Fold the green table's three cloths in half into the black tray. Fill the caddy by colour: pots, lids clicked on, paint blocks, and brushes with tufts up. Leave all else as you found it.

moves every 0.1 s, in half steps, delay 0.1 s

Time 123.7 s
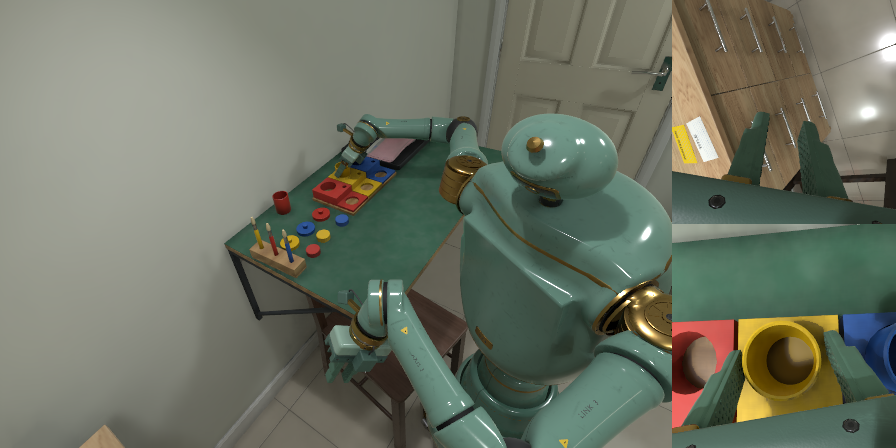C540 R483694556452584525546500589065e580650525 L480682348452587487584550523025e543653296

R502474499
R500462500
R500456500e498492501
R500462500e498492501
R498472497
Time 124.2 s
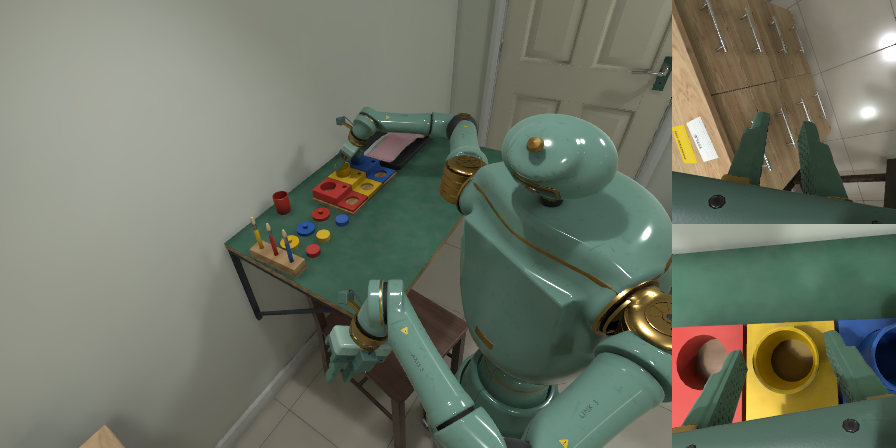C540 R483686556452584525546500589065e580648525 L480682348452587487584550523025e543653296

R484482489
R465486481
R444490470
R431492459e440494508
R425492454e431498505
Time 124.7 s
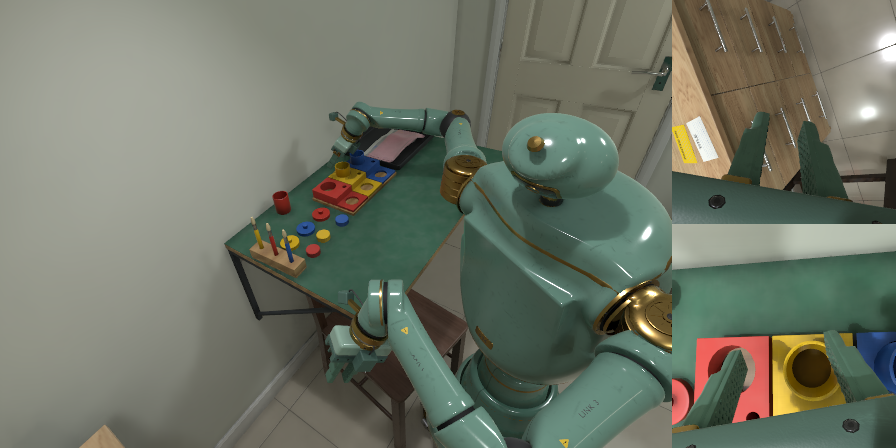C540 R476682552452584525546500589065e573645527 L480682348452587487584550523025e543653296

R424494453
R424498453
R428500455
R430504455
R429508453
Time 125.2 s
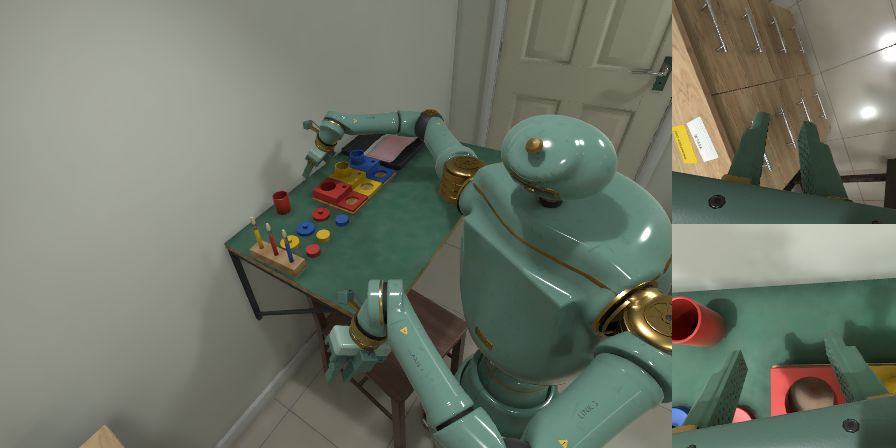C540 R455681539452584525546500589065e553643527 L480681348452587487584550523025e542653296

R429510453
R432510457
R441512462
R450514468
R461514475
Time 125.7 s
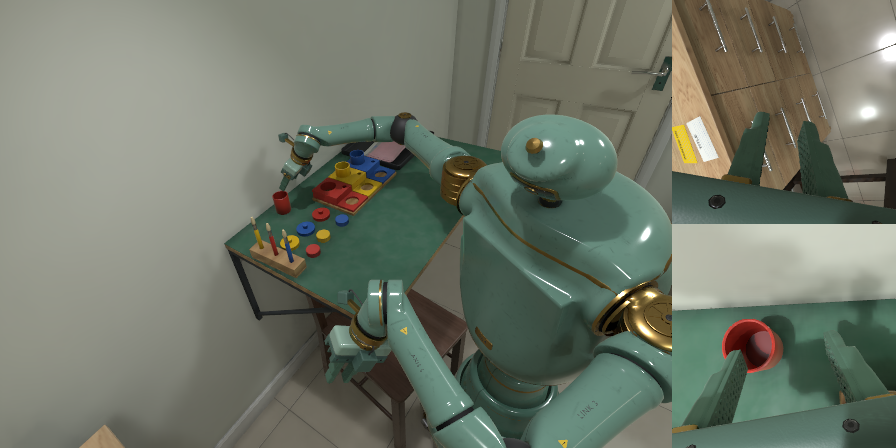C540 R436684528452584525546500589065e534641523 L480682348452587487584550523025e542653296

R473514481
R483512488
R490508493
hold
hold
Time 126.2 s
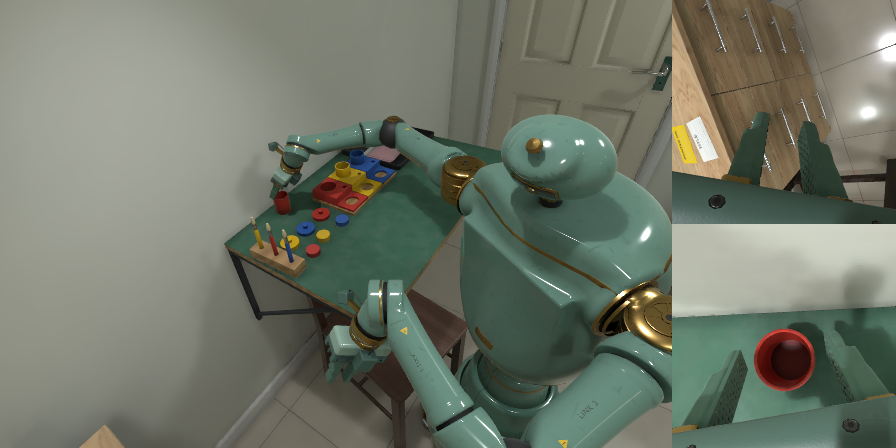C540 R429688523452584525546500589065e527641519 L480681348452587487584550523025e542653296

hold
R500504500
R500510500
R500516500
R500518500
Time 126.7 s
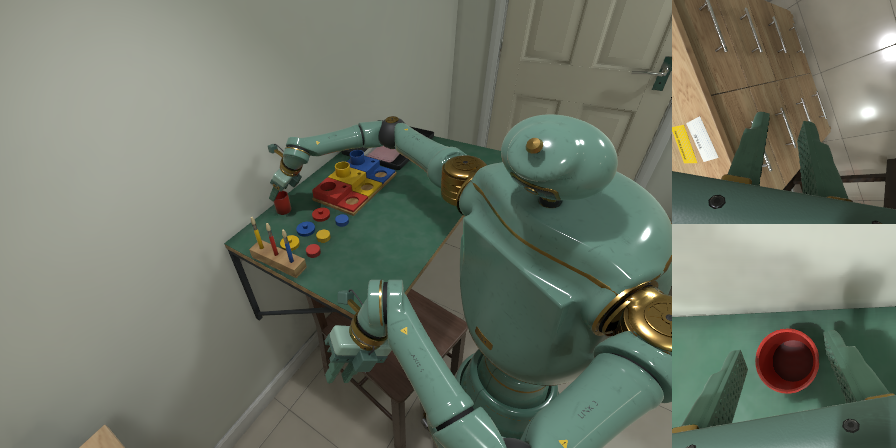C540 R428690523452584525546500589065e527642519 L480682348452587487584550523025e542653296

R502520499
R503520500
R501520502
R500518500
R502512499
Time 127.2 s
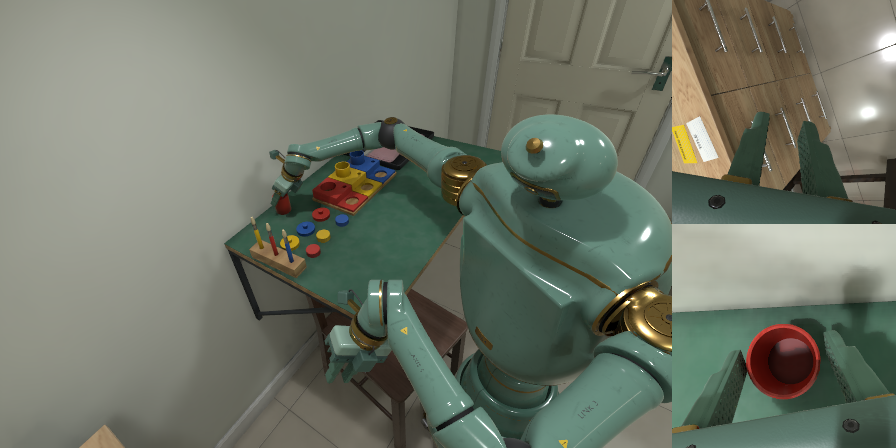C540 R428696523452584525546500589065e526642519 L480682348452587487584550523025e542653296

R502508499
hold
hold
R500500500500500500489
hold
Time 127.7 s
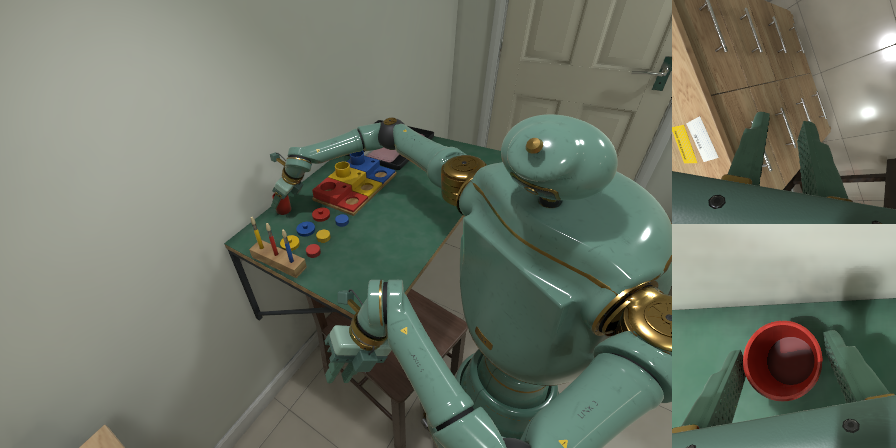C540 R428697523452584525546500589054e526642519 L480682348452587487584550523025e542653296

hold
hold
R503498500500500500460
R503498500500500500490
R500498500500500500490
R500498500500500500490
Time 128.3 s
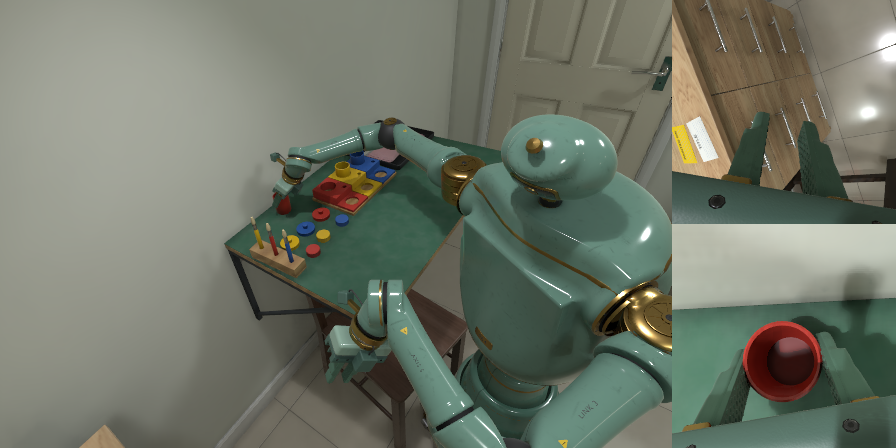C540 R429697523452584525546500589053e526642519 L480682348452587487584550523025e542653296

hold
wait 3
R502492499
R503482500
R506472501
R510466503
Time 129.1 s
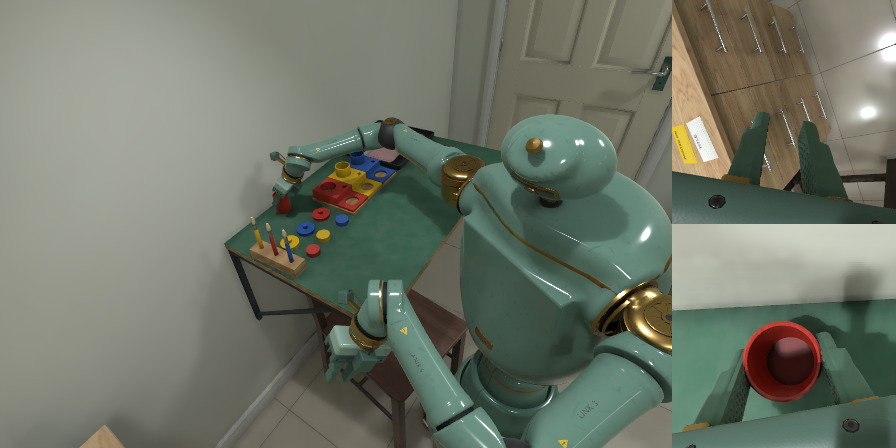C540 R429695523452584525546500589053e527642519 L480682348452587487584550523025e542653296

R516464505
R524464509
R539466515
R549468518
R554476522e551506521
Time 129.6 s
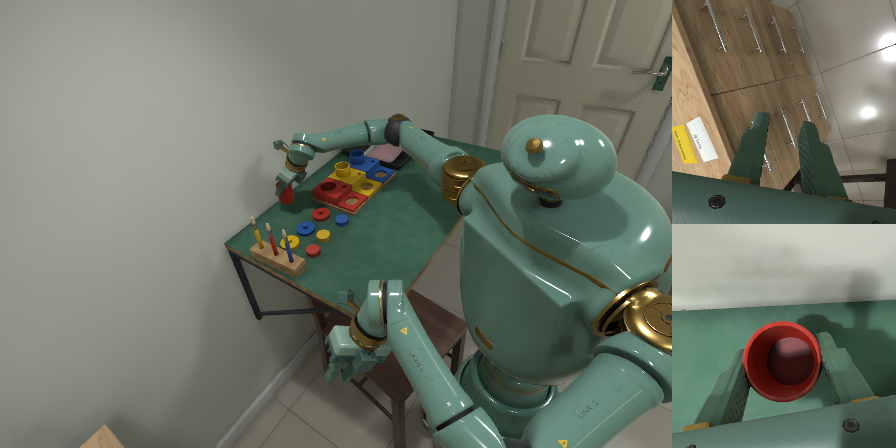C540 R436686526452584525546500589053e535641523 L480682348452587487584550523025e542653296

R557486522e555512519
R563494523
R569496525
R572498525
R570498522
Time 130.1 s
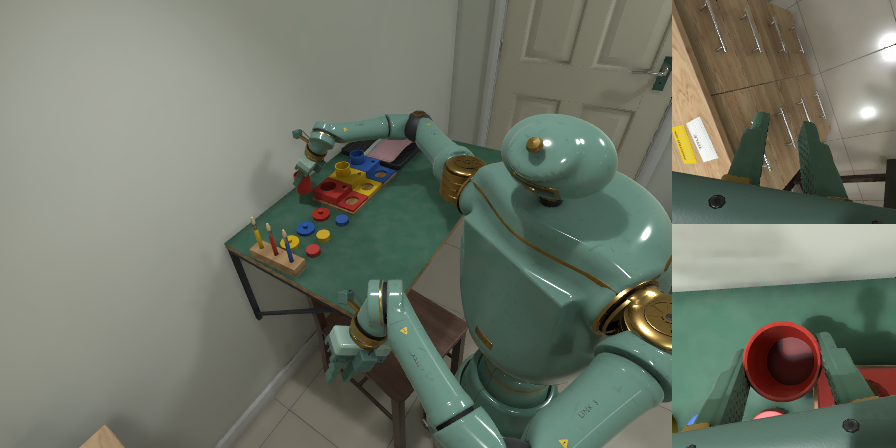C540 R453683532452584525546500589053e553643527 L480682348452587487584550523025e543653296

R560500520e559508505
R552502518e551514501
R539506515e543508500
R530508513
R520506507
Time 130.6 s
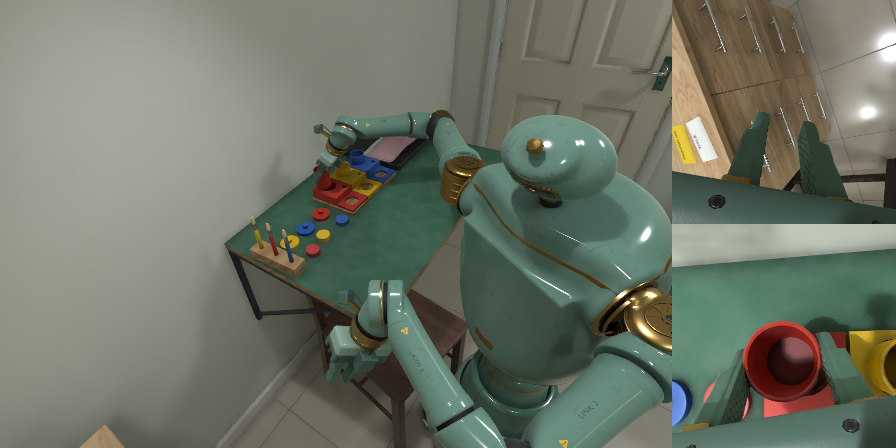C540 R466684536452584525546500589053e564645528 L480682348452587487584550523025e542654296

R515508503
R507504502
hold
hold
hold
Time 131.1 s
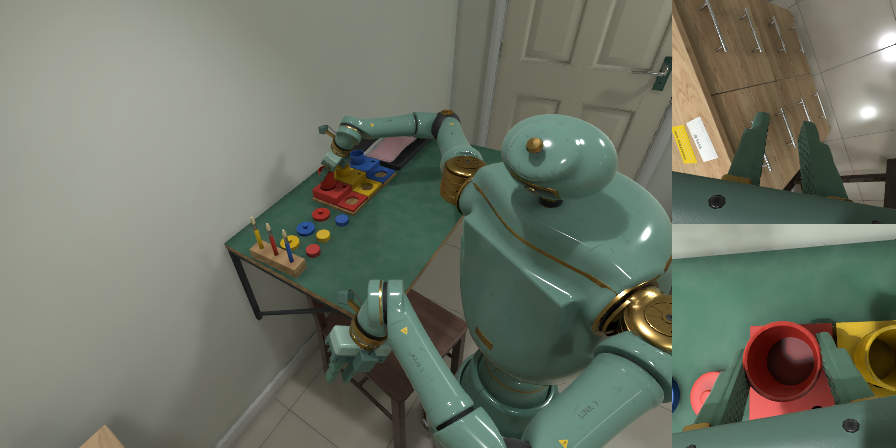C540 R469685538452584525546500589053e568645527 L480681348452587487584550523025e543653296

R500500500
hold
R500502500
R500504500
R500506500
R502508499
R502508499
